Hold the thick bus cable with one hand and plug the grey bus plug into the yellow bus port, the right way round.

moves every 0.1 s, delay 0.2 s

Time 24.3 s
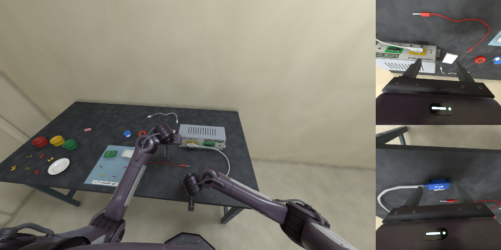C545 R503683319498593537400500496082e580613265 L478645360505588548400500510085e438624258

R500505501
R500502500
hold
hold
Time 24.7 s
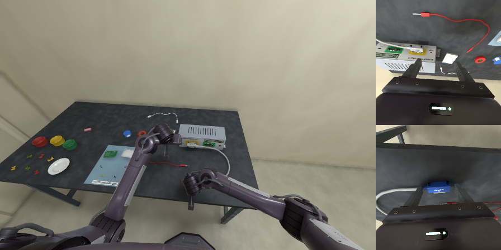C545 R503686320498593537400500495082e580611267 L478645360505588548400500510085e438624259

R500501499500500500460
R500501499500500500460
R500500499500500500460
hold
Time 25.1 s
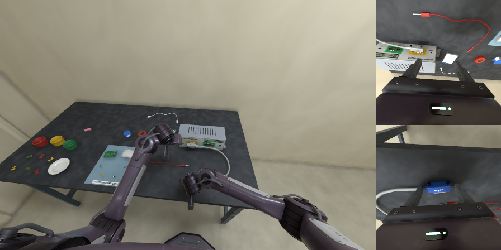C545 R503686320499593537400500496077e580611267 L478645360505588548400500510085e438624259

R500501499500500501460
R501502498500500501460
R501502498500500500490
R501502498499500500490
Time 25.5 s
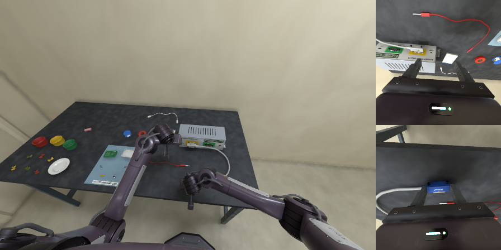C545 R503686321498593538400500496059e580611267 L478645360505588548400501510085e438624259

R501502498499500501490
hold
hold
hold
